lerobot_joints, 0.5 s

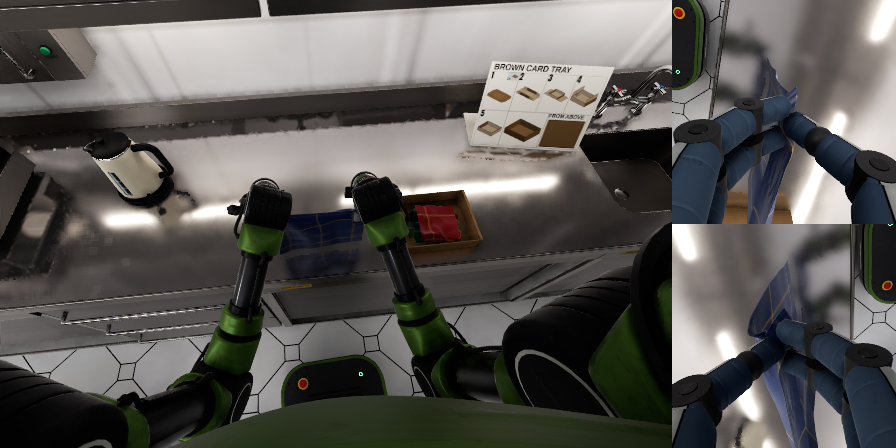R joints -16 -3 125 -15 -75 -158, 499 -130 239, 14 4 -99, -98 12 -14, 0, tips 0 -9 145, 12 4 146, -12 4 146. L joints -25 1 122 -27 -82 -154, 503 96 253, 14 8 -99, 98 14 15, 0, tips 0 8 145, 12 -4 146, -12 -4 147. Torso joints 840. Base. Camera 98 -10 928, 48 -7 -88, -15 -99 0
{"right_j1.pos": -16.3, "right_j2.pos": -3.3, "right_j3.pos": 124.6, "right_j4.pos": -15.3, "right_j5.pos": -75.4, "right_j6.pos": -158.3, "right_grip.pos": 0, "right_thumb_x.pos": 0.0, "right_thumb_y.pos": -8.6, "right_thumb_z.pos": 145.1, "right_index_x.pos": 11.5, "right_index_y.pos": 3.7, "right_index_z.pos": 146.5, "right_middle_x.pos": -11.5, "right_middle_y.pos": 4.0, "right_middle_z.pos": 146.4, "left_j1.pos": -25.4, "left_j2.pos": 1.4, "left_j3.pos": 121.8, "left_j4.pos": -27.1, "left_j5.pos": -81.7, "left_j6.pos": -153.8, "left_grip.pos": 0, "left_thumb_x.pos": 0.0, "left_thumb_y.pos": 8.3, "left_thumb_z.pos": 145.1, "left_index_x.pos": 11.5, "left_index_y.pos": -4.2, "left_index_z.pos": 146.2, "left_middle_x.pos": -11.5, "left_middle_y.pos": -3.9, "left_middle_z.pos": 146.9, "t1.pos": 839.9, "forward.pos": 0.0, "left.pos": 0.0, "turn_left.pos": 0.0}

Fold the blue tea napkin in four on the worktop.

{"right_j1.pos": -16.7, "right_j2.pos": -6.3, "right_j3.pos": 127.1, "right_j4.pos": -15.0, "right_j5.pos": -74.8, "right_j6.pos": -157.9, "right_grip.pos": 0, "right_thumb_x.pos": 0.0, "right_thumb_y.pos": 2.1, "right_thumb_z.pos": 140.6, "right_index_x.pos": 11.5, "right_index_y.pos": -4.4, "right_index_z.pos": 142.7, "right_middle_x.pos": -11.5, "right_middle_y.pos": -3.7, "right_middle_z.pos": 142.8, "left_j1.pos": -26.6, "left_j2.pos": -0.8, "left_j3.pos": 123.9, "left_j4.pos": -27.7, "left_j5.pos": -82.6, "left_j6.pos": -152.9, "left_grip.pos": 0, "left_thumb_x.pos": 0.0, "left_thumb_y.pos": -2.4, "left_thumb_z.pos": 140.6, "left_index_x.pos": 11.5, "left_index_y.pos": 3.4, "left_index_z.pos": 142.8, "left_middle_x.pos": -11.5, "left_middle_y.pos": 4.6, "left_middle_z.pos": 143.0, "t1.pos": 840.0, "forward.pos": 0.0, "left.pos": -0.1, "turn_left.pos": 0.0}
